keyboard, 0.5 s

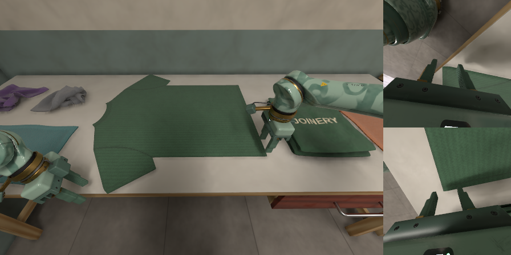R 257 431 357, 0 100 -1, 0 1 100, 48. L -310 447 196, 39 92 2, -39 15 91, 48. Base. Head 0 45. Camera 1291, 0 71 71, 100 0 0

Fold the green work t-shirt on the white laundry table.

L> d50 r7 w18 e13 j8
